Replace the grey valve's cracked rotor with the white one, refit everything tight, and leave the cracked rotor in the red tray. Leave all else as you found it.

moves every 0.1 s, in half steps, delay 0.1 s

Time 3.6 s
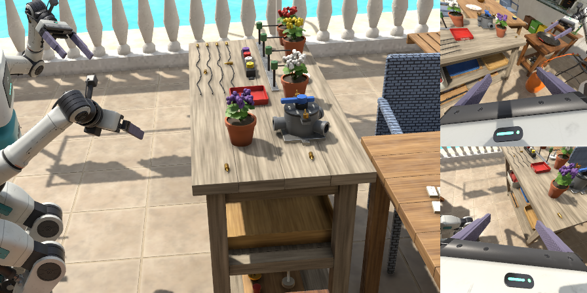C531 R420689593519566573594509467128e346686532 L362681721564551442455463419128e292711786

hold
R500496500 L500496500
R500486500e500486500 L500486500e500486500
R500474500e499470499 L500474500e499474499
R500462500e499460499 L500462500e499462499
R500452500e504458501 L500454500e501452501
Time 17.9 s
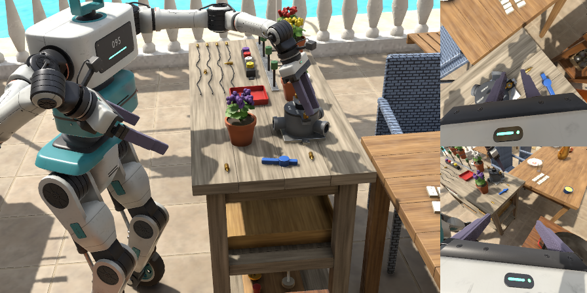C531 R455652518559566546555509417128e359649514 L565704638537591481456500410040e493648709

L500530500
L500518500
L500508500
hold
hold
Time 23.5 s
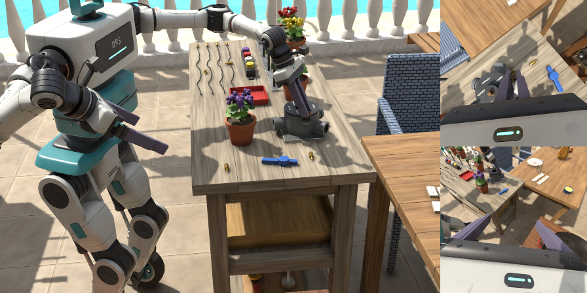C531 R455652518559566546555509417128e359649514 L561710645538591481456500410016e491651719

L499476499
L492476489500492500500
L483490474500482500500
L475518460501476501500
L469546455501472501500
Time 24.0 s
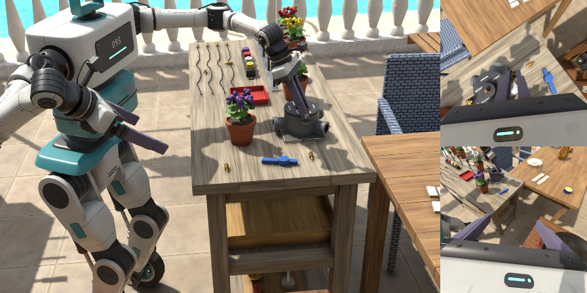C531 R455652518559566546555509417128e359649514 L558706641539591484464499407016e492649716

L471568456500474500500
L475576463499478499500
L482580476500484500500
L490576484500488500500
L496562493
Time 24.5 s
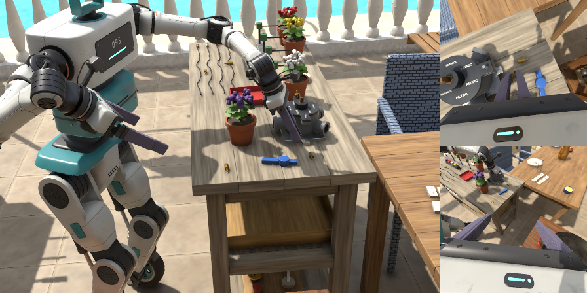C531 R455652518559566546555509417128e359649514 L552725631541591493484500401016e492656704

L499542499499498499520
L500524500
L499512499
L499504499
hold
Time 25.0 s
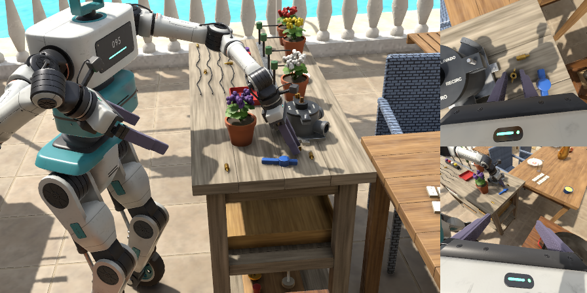C531 R455652518559566546555509417128e359649514 L551734630542591493486499401036e491662702

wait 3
L501478501e504484501
L500454503e507470507
L500426506
L500408514
L501400530
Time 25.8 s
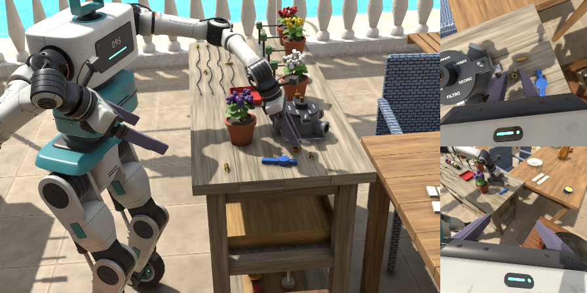C531 R455652518559566546555509417128e359649514 L551725631542591493486499401036e492656704

L500404545501500501503
L500416565
L500430579
L499450593
L498466600501500501504
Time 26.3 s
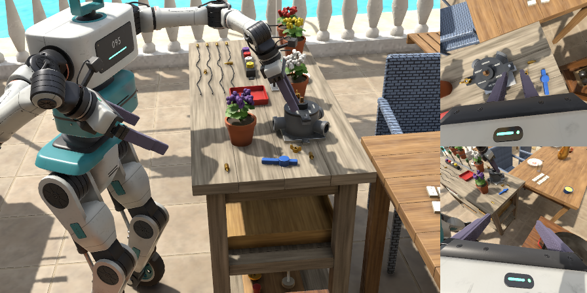C531 R455652518559566547555509417128e359649514 L551700646542591494486500401036e492646718

L498480606
L499494607
L499510607
L498524603
L499538588
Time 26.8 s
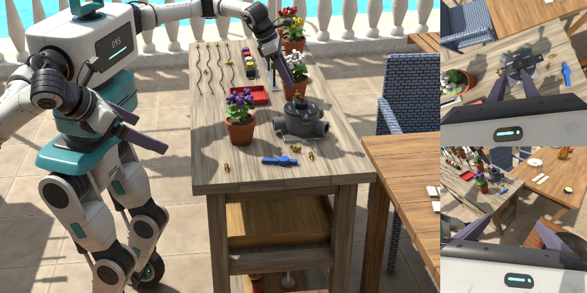C531 R455652518559566547555509417128e359649514 L550696674542591494485500401040e483645742

L500552568
L500552537
L500542511
L500528500
L500518500
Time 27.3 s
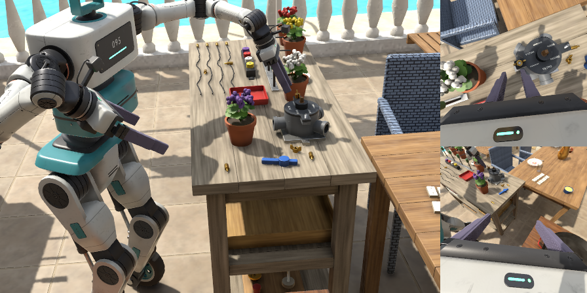C531 R455652518559566546555509417128e359649514 L550708689541591494485500401040e475648752

L500508500
Le501494499
L500500500
hold
L503502497
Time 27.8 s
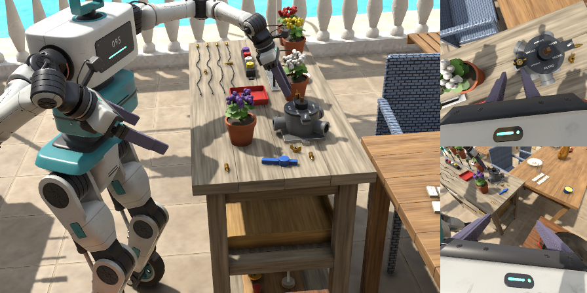C531 R455652518559566546555509417128e359649514 L550710689541591494486500401040e475648752

L524502476500502500500
L550502459
L569500474
L576500503500500497500
L552500536
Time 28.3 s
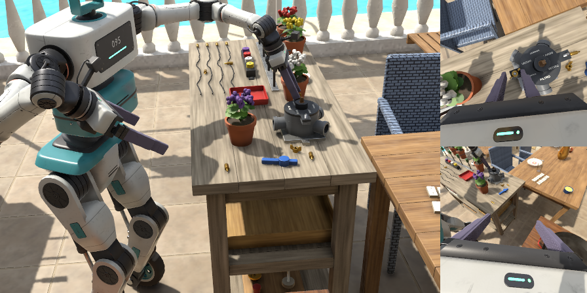C531 R455652518559566546555509417128e359649514 L559711684541591494485500401040e481649744

L514500557
L470500558
L435502542
L424502505
L437500470
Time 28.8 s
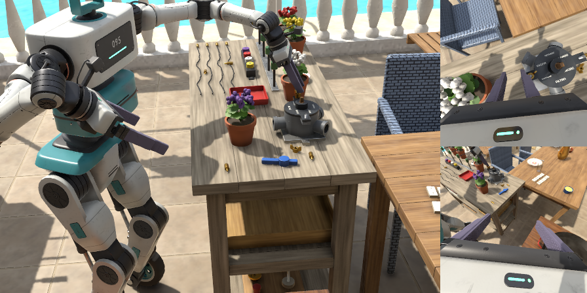C531 R455652518559566546555509417128e359649514 L557711695542590494485500401040e475649753

L478500446e516494482
L519502439
L557502458
L576500486
L568496526
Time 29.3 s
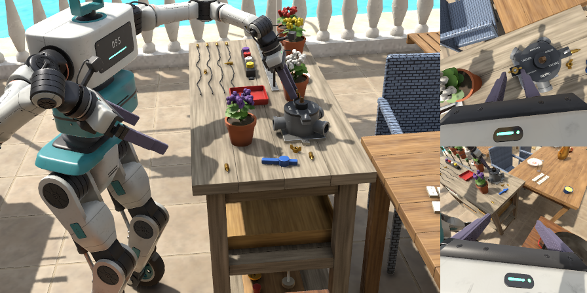C531 R455652518559566546555509417128e359649514 L557711684542591494485501401040e480649745

L535498550
L490498558
L449500553
L426502522
L425504487
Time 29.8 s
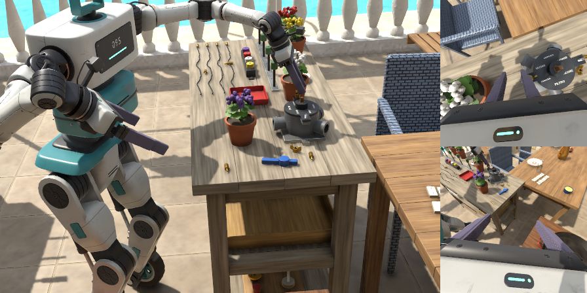C531 R455652518559566546555509417128e359649514 L561710694542590493485500401040e478649750

L459500456
L500502441
L544502448
L572500471
L575496510
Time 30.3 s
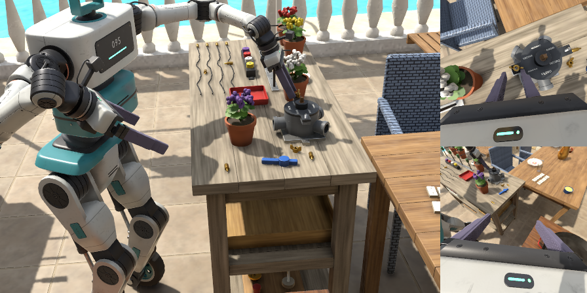C531 R455652518559566546555509417128e359649514 L555711685542591494485501401040e479650747

L551500540
L507500558
L466500559e463492556
Re500498500 L433502535e460488559
L421504502
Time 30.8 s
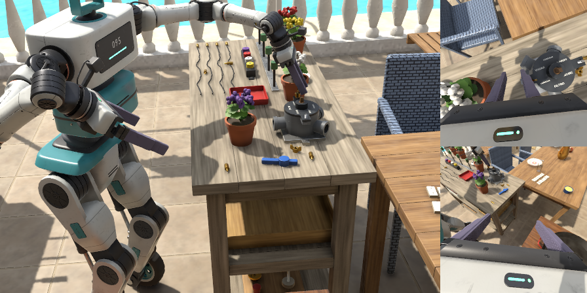C531 R455652518559566547555509417128e359649514 L563710693542590493485500401040e479649748

L444500466
L481500443
L527500445
L562500458
L576498492
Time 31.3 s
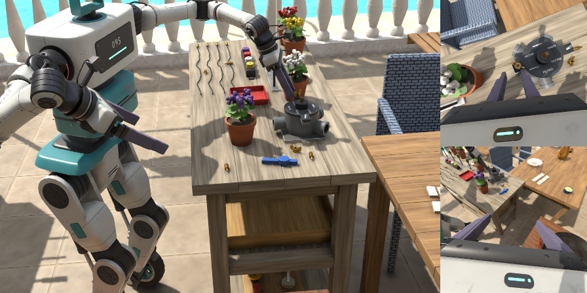C531 R455652518559566546555509417128e359649514 L554711686542591494485501401039e478649748

L566500527
L525500551
L483498559
L446500548
L421504519
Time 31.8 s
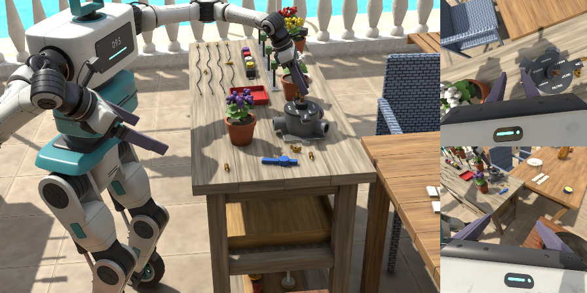C531 R455652518559566546555509417128e359649514 L564710692542591493485500401040e480649747

L429504483
L462500453
L507500445e530498462
L540500452499500501461e537500449
L540494469e526496463
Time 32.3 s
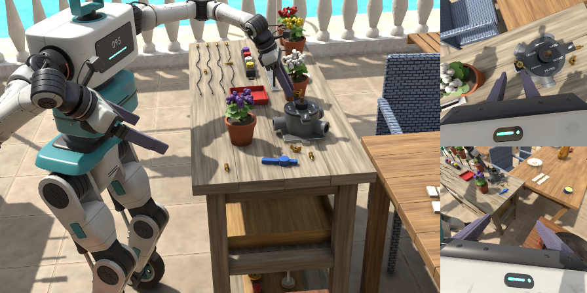C531 R455652518559566546555509417128e359649514 L553711688542591494485501401039e477649750

L520494483e511496483
Le503502494
Re500500500 L500496500500500500500
hold
hold
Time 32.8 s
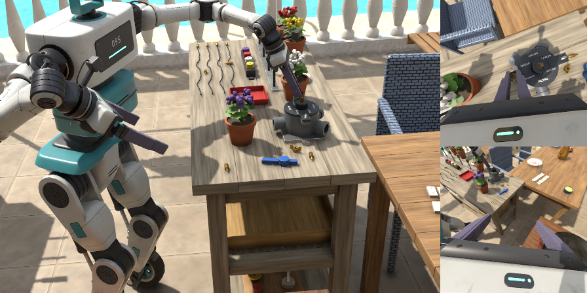C531 R455652518559566546555509417128e358649514 L558710683542591493485500401016e481649744

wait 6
L500502503
hold
hold
L500488503
L500476506
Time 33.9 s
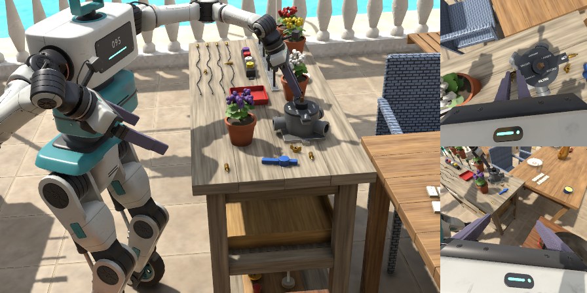C531 R455652518559566546555509417128e359649514 L558710683542591493485500401016e481650745

L497468514500488500500
L494472525500476500500
L491502540500470500500
L488538548500466500500
L490570549500466500500e491514511
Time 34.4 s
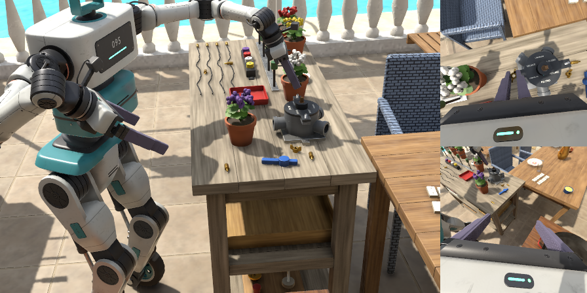C531 R455652518559566546555509417128e359649514 L557705689542591500500500400016e480648746

L491586545500468500500e494520506
L491594534500474500500e497526500
L494590520500482500500
L497568508500490500500
L500544503500496500520
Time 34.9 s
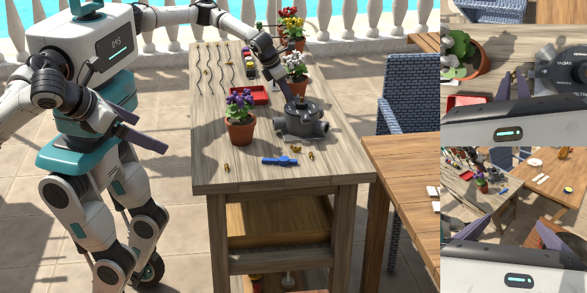C531 R455652518559566546555509417128e359649514 L555728699541591511527500404016e478654747

L500524500
L500512500
hold
hold
hold
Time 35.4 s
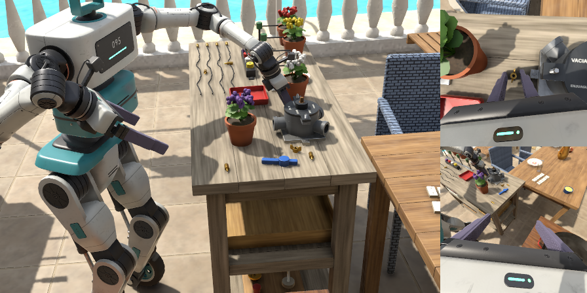C531 R455652518559566546555509417128e359649514 L555734700540591512528500404036e479657746

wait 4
L500500497
hold
hold
hold
L500478500
L500454500500500500503
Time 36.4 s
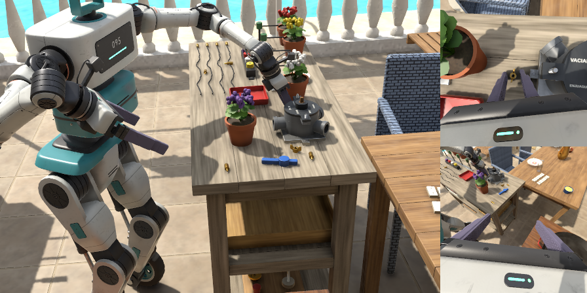C531 R455652518559566546555509417128e359649514 L554734699540591512528500404036e479657746

L500430497500502500500
L500418494500504500505
L503410486500508500500
L503410477500510500506
L504414462500512500500
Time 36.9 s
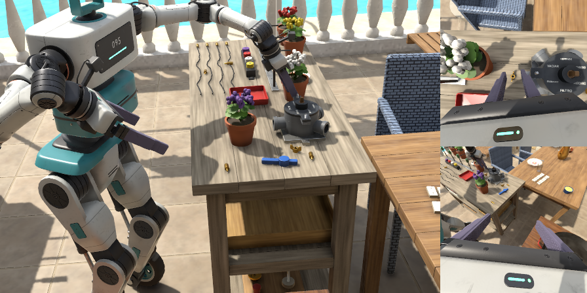C531 R455652518559566546555509417128e359649514 L555713697541591510524500403047e479651748

L506422449501514501508e521470470
L509438432501518501500
L510458417500522500507
L512486410500524500500
L512510410500524500500
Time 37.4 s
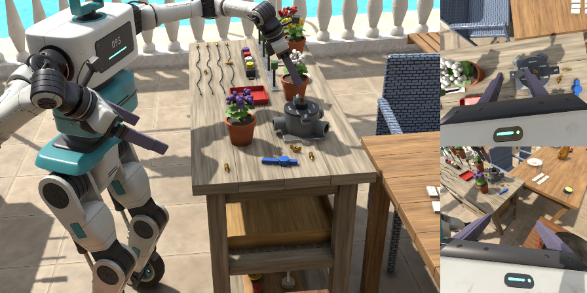C531 R455652518559566546555509417128e359649514 L557696679542591503507500400062e484645739

L509538424499522499500
L506556446500520497500
L503558472
L501546490499504499460
L500530500499502499460
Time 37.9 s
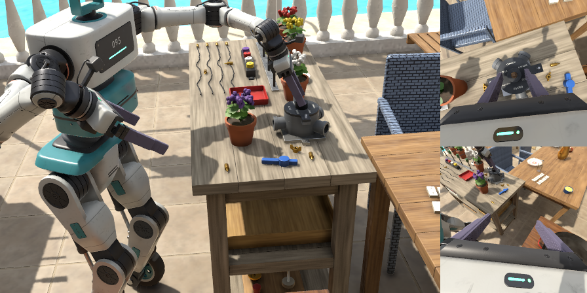C531 R455652518559566546555509417128e359649514 L559708664542591497491501400062e489649729

L500516503500500500460
L500506500
L500502500499500501460
L499500501500500500490
L499502501500500500490
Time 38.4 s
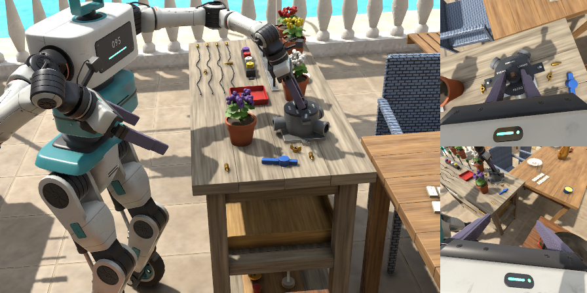C531 R455652518559566546555509417128e359649514 L559711664543590496491500400041e488651729

L500500500500500500490
hold
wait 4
L500490500
L500474500
L500446500
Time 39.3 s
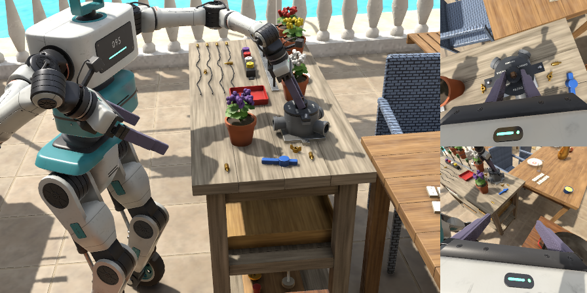C531 R455652518559566546555509417128e359649514 L559709664542590496491500400040e488651729

L499424501500502500500
L487428513500512500500
L470448527500524500500
L455480542500532500500e466490576
L443510556500536500500
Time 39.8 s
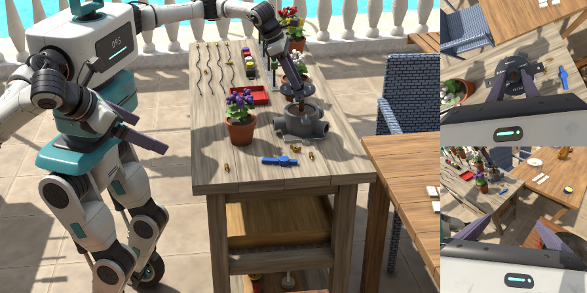C531 R455652518559566547555509417128e359649514 L554694668542590491478500402040e487645734

L437534562500536503500
L435550562500534503500
L437560559501532501500
L440564556500532500500
L446572551500530500500
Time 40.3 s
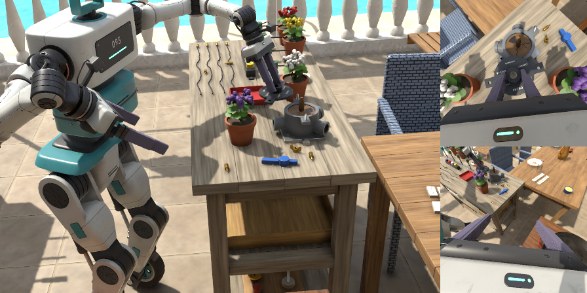C531 R455652518559566547555509417128e359649514 L537706684537590478448501415040e470647758

L450578546501528501500
L462582535501526501500
L473580524500522500500
L487564513500514500500
L496544504500504500521
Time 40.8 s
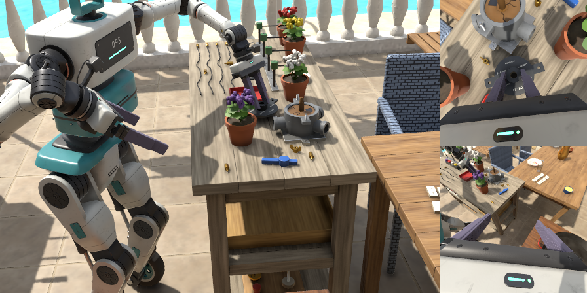C531 R455652518559566546555509417128e359649514 L527727694530590470429501430040e457648768

L500524500
L500512500
L500504500
hold
hold
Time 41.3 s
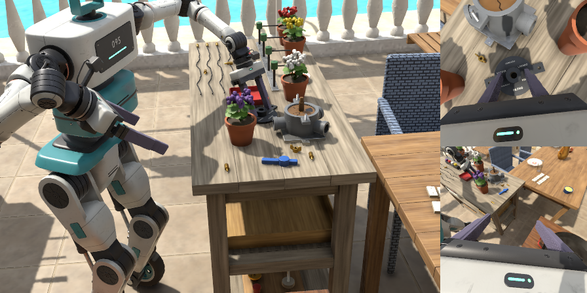C531 R455652518559566546555509417128e359649514 L527732694530590470429501430061e458650768

hold
L500500500
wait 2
L500480500
L503456497500500500496
L514432489501492501500
L530416473501482501490
L546418455500476500500e550494465
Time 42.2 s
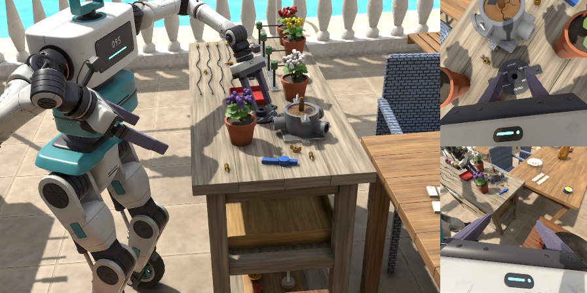C531 R455652518559566546555509417128e359649514 L528723693531591471430501428061e458648768

L560428444500474500484
L570440437500472500500
L573452431500470500494
L575462428500470500500
L574474427500470500500
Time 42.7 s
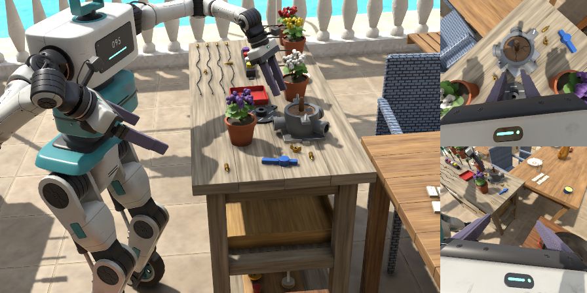C531 R455652518559566546555509417128e359649514 L544705678536591479451500413039e475648752

L563500438500470500500
L548526455500472497500
L527544479500484497500
L509550494499494499460
L501538501e500508500
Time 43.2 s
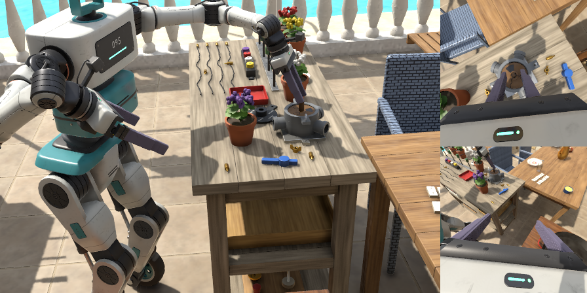C531 R455652518559566546555509417128e359649514 L559706664540591489473500404039e488649732

L501522501
L500508500
L499504501
hold
hold
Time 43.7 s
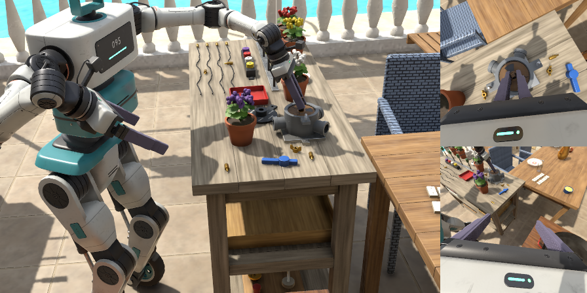C531 R455652518559566546555509417128e359649514 L559712664540591489474500404017e487651732

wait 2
L500494500
L500486500
L500466500
L497452503
L486442523500494500500
L473442547500488500500
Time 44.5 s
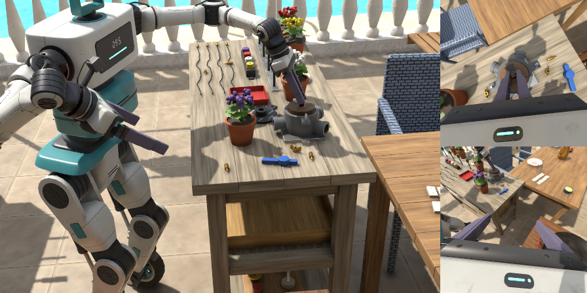C531 R455652518559566546555509417128e359649514 L559706664540591489474500403017e487649732

L459456569500486500500
L449474585500486500500
L446490590500484500500
L444500592501484501500
L441508592501486501500
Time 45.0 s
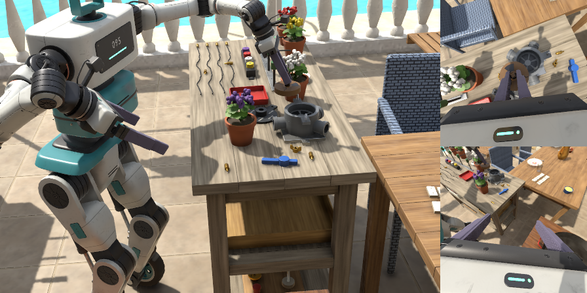C531 R455652518559566547555509417128e359649514 L548696683542590494487500401017e478645749

L441512592501486501500
L444516592500486503500
L444520592500486503500
L444526589500486500500
L446532587500486500500
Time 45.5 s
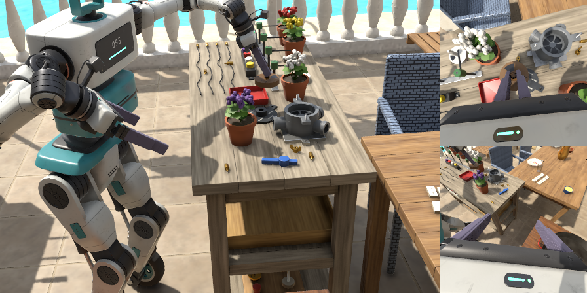C531 R455652518559566547555509417128e359649514 L532700708542591500500500400017e458645768

L449538585501486501500
L451546579501486501500
L460556562500486500500
L471558542500488500500
L486544523
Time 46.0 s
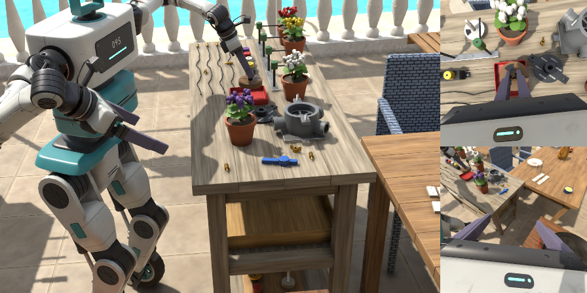C531 R455652518559566547555509417128e359649514 L518712730542591505513500401017e436641778

L496524507
L500510500
hold
hold
hold
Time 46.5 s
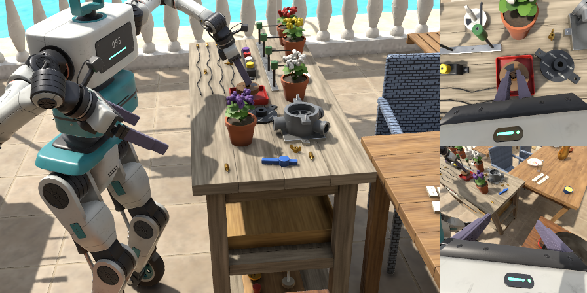C531 R455652518559566546555509417128e359649514 L516719732541591507516500401017e435640778

L500508500
L500520500
L500528500
L500530500500500500523
L499522499
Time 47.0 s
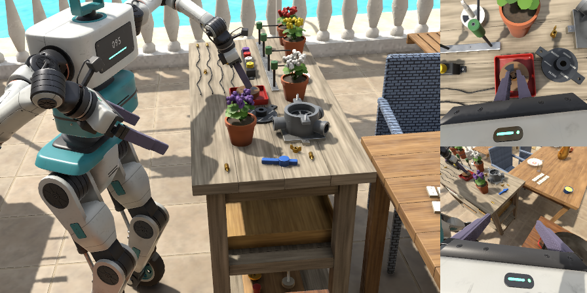C531 R455652518559566546555509417128e359649514 L517723733541591507516500401017e436641778

L499514499
hold
hold
hold
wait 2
L500488500
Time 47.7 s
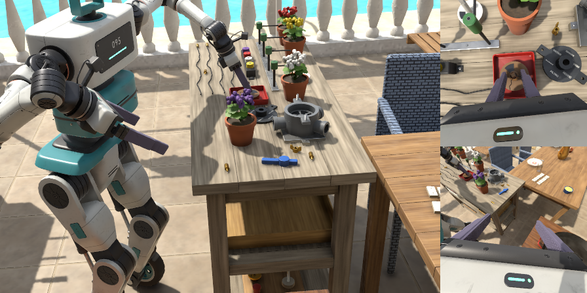C531 R455652518559566546555509417128e359649514 L516726732541591507516500401040e437641778

L500474500
L500456500e489506506
L503438500
L510418507
L518406516
